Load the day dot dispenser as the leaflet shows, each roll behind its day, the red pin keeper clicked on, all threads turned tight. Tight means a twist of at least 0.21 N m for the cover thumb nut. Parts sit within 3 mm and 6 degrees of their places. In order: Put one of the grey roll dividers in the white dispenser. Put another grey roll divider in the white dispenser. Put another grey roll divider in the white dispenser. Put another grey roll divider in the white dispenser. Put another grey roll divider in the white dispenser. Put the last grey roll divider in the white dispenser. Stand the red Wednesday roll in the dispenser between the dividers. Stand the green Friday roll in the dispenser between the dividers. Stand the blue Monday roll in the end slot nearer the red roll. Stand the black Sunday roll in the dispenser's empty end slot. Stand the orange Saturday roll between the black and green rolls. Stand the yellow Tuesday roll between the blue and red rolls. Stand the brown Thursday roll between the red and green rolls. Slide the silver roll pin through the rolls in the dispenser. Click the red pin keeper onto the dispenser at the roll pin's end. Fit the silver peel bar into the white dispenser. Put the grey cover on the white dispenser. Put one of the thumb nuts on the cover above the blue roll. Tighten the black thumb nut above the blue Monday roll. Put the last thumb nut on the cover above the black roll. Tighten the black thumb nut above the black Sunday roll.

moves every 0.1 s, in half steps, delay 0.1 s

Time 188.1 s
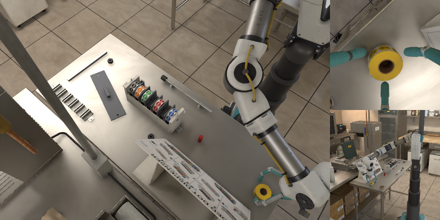C561 R593742299477597508409476534062t500463699i532519699m468519699e555644359

Rt500504500i494497499m506496499
Rt500508499i489494498m511494498
Rt500511498i486492497m514492497
hold
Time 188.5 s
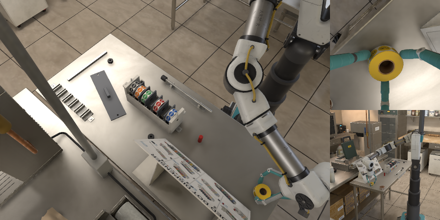C561 R592742299477597508409476534054t500467699i529517699m471517699e555644359

hold
Rt500509498
Rm513492497
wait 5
R502500502
hold
hold
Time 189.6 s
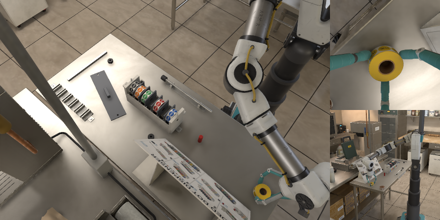C561 R592742299477597508409476534054t500468699i529517699m471517699e555644359

R502498502
hold
R502494502
R501470504497500495500
R497448507495500485500
R489446515488500464500e393502551
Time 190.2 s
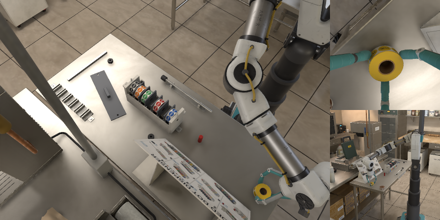C561 R593740299479597507409478534054t500468699i529517699m471517699e551643360

R481462525481498443500
R475482532475498426500
R471494535471500416500
R473500535470500412500
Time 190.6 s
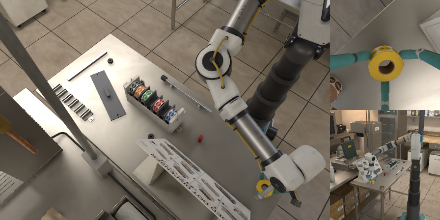C561 R592734302513599495407514534054t500468699i529517699m471517699e526649380

R473504533470500411500
R476508530470500411500
R476514528468500413500
R479520523470502421500
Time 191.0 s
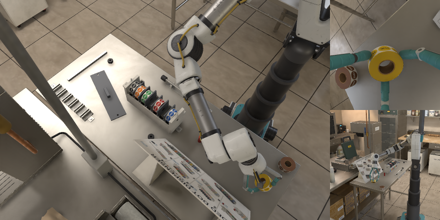C561 R591733307561577479428564526054t500468699i529517699m471517699e518665408

R482528520474502432500
R491536514481502453500
R497540507i487494497
R502528502496502491500
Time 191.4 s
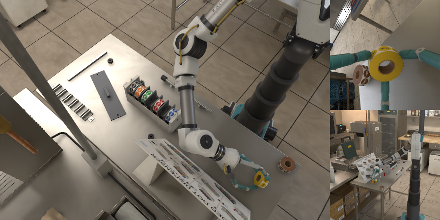C561 R589736310583546469457589515054t500468699i529517699m471517699e528677417

R502514502
hold
hold
hold
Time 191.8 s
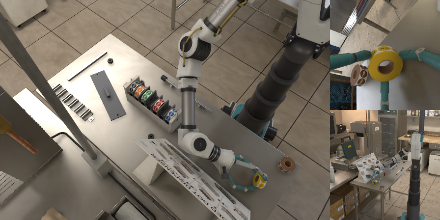C561 R589739310584543468459590514054t500467699i528516699m471516699e529678417

R504502501t500507499i491496498m510495498
Rt500503499i497499499m504498499
Rt500499500i501500500m499500500
Rt500499500i501501500m499501500
Rt500499500i501501500m498501500
Rt500499500i502502500m498502500
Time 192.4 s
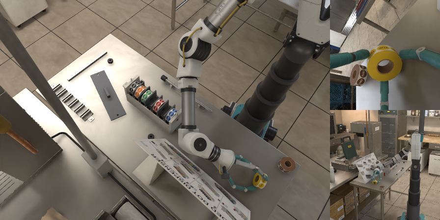C561 R589739310584544468459590514058t500464699i530517699m469517699e529678417

Rt500495500i505503500m495503500
Rt500490500i509505500m492505500
Rt500490500
Rt500496500m496503500
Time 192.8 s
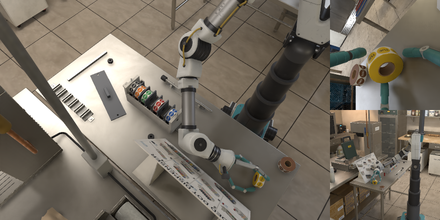C561 R589739310584544468459590515076t500454699i538522699m462521699e529678417

hold
hold
R502496502
R504488501500500502500
R508480500501500506500
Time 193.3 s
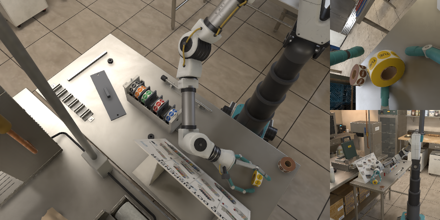C561 R589739310584544468459590515078t500454699i539522699m461523699e529678417

R510474498502500508500
R510476498502500508500
R506484499501500506500
hold
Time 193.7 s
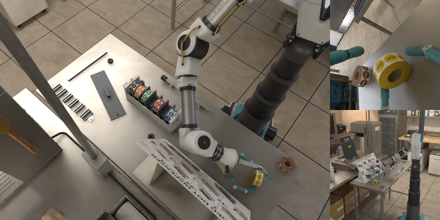C561 R590736309582547469455588515078t500454699i539522699m461523699e526676418

R502496502
hold
hold
R501496506t500505500i495497500m505497500
R500494510t500511500i491495500m510495500
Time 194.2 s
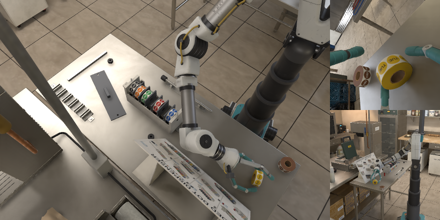C561 R590735309582548469454588516076t500455699i538522699m461522699e526675418

Rt500512500i491495500m510495500
Rt500504500i495497500m505497500
Rt500503499i491495498m509495498
Rt500505498i486493497m513493497
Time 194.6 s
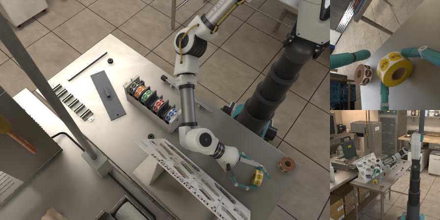C561 R590735311582548469454588516061t500465699i533517699m467518700e525675419

hold
Ri487496498
Rt500501500
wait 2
R502464502
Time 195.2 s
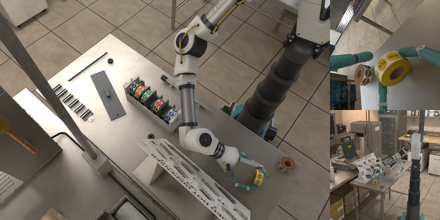C561 R590735311582548469454588516055t500471697i532514699m467515699e525675419

R502426502
R502382502
R501360504
R490350512
